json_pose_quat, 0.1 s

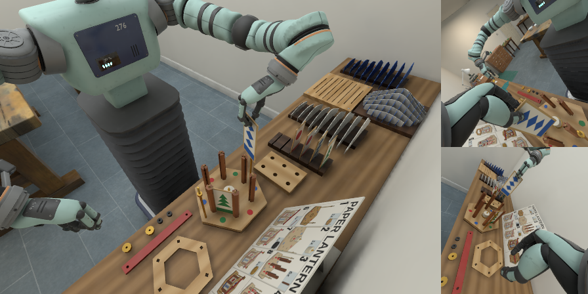R 460 -318 291, 0 0 -100, 64 77 0, 16, tips 13 20 104, 13 60 105, 5 36 62. L 535 83 343, -4 -3 -100, 38 92 -5, 0, tips 13 -34 104, 18 -45 105, 4 -45 105. Base. Camera 785 -234 689, -51 44 -74, 70 71 -7
{"right": {"position": [0.460, -0.318, 0.291], "rotation": [0.002, -0.342, -0.940, -0.001], "gripper": 0.016, "thumb": [0.013, 0.020, 0.104], "index": [0.013, 0.060, 0.105], "middle": [0.005, 0.036, 0.062]}, "left": {"position": [0.535, 0.083, 0.343], "rotation": [0.016, -0.196, -0.980, 0.020], "gripper": 0.000, "thumb": [0.013, -0.034, 0.104], "index": [0.018, -0.045, 0.105], "middle": [0.004, -0.045, 0.105]}, "base": [0.000, 0.000, 0.000]}

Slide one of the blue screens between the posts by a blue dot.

{"right": {"thumb": [0.013, 0.019, 0.105], "index": [0.013, 0.060, 0.106]}, "left": {"position": [0.535, 0.083, 0.315], "rotation": [0.012, -0.256, -0.966, 0.022], "thumb": [0.014, -0.043, 0.102], "index": [0.018, -0.040, 0.103], "middle": [0.004, -0.042, 0.103]}}
